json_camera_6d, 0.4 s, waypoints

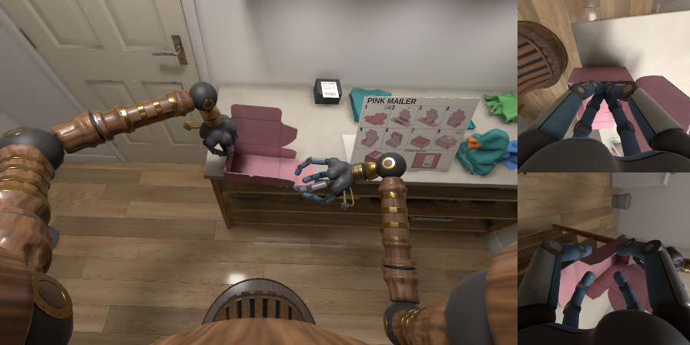R 161 41 855, -81 21 55, -33 -94 -13, 66, tips 0 -43 179, 43 0 179, 0 43 179, -43 0 179. L -125 -87 935, 13 48 87, -61 -65 45, 2, tips 0 10 180, 11 -1 181, -1 -11 180, -12 0 180. Base. Head 0 58. Camera 1678, 0 -53 -85
{"right": {"position": [0.161, 0.041, 0.855], "rotation": [-0.483, 0.283, -0.829, -0.330, -0.935, -0.127], "gripper": 0.066, "thumb": [0.000, -0.043, 0.179], "index": [0.043, 0.000, 0.179], "middle": [0.000, 0.043, 0.179], "ring": [-0.043, 0.000, 0.179]}, "left": {"position": [-0.125, -0.087, 0.935], "rotation": [-0.782, 0.588, -0.207, -0.610, -0.654, 0.447], "gripper": 0.002, "thumb": [0.000, 0.010, 0.180], "index": [0.011, -0.001, 0.181], "middle": [-0.001, -0.011, 0.180], "ring": [-0.012, 0.000, 0.180]}, "base": [0.000, 0.000, 0.000], "head": [-0.001, 1.011]}

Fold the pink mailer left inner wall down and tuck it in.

{"right": {"position": [0.165, 0.079, 0.858], "rotation": [-0.481, 0.282, -0.830, -0.332, -0.935, -0.126], "gripper": 0.066, "thumb": [0.000, -0.043, 0.179], "index": [0.044, 0.001, 0.179], "middle": [0.000, 0.043, 0.179], "ring": [-0.043, 0.000, 0.179]}, "left": {"position": [-0.124, -0.087, 0.935], "rotation": [-0.782, 0.587, -0.207, -0.610, -0.655, 0.447], "gripper": 0.000, "thumb": [0.000, 0.006, 0.177], "index": [0.004, -0.003, 0.177], "middle": [-0.003, -0.004, 0.176], "ring": [-0.005, 0.001, 0.176]}, "base": [0.000, 0.000, 0.000], "head": [0.000, 1.012]}
